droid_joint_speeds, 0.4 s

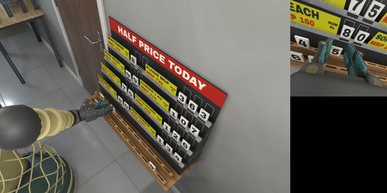R joints 107 -6 42 117 -9 62 138, 604 300 110, 62 71 -34, 76 -65 1, 44. Torso joints 655. Base. Camera 939 -358 989, -11 66 -74, 99 17 -1

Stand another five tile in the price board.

[-0.03, 0.00, -0.01, -0.02, -0.02, 0.01, 0.00, 0.61, 0.001, 0.000, 0.000, 0.000]
